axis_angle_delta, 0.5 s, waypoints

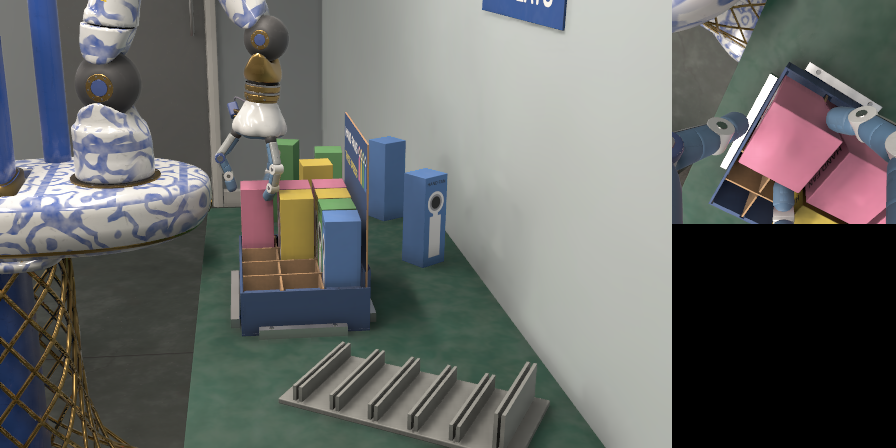R 302 -112 174, -10 1 -99, 99 -6 -10, 68, tips 0 -38 146, 39 22 147, -37 21 146. Base. Camera 195 -1552 569, 16 94 -31, 99 -17 0

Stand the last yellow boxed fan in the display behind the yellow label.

position: 0.6 0.8 3.5; rotation: -0.13 0.00 -0.99 4.0; gripper: 9.3; thumb: 0.0 -1.6 0.1; index: 0.9 0.6 0.0; middle: -1.0 0.6 0.0
base: 0.0 0.0 0.0
